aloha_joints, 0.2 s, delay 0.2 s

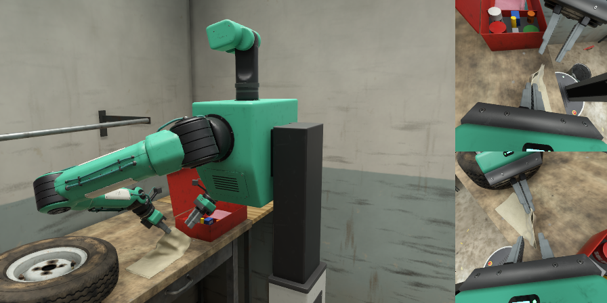R joints 45 57 -93 134 -164 42 41, 384 -101 117, 39 57 -72, 82 -57 0, 31. L joints 69 31 -104 105 -87 39 -45, 441 -28 103, -19 -61 -77, -95 30 0, 2. Torso joints 839. Base. Camera -490 971 656, 53 -83 -17, -84 -54 -2
[1.201, 0.543, -1.808, 1.826, -1.519, 0.681, -0.778, 0.02, 0.783, 0.992, -1.617, 2.334, -2.863, 0.739, 0.721, 0.28, 0.839, 0.000, 0.000, 0.000]

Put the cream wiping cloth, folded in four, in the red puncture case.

[1.201, 0.543, -1.808, 1.825, -1.517, 0.682, -0.781, 0.00, 0.708, 0.932, -1.549, 2.257, -2.867, 0.719, 0.680, 0.28, 0.839, 0.000, 0.000, 0.000]
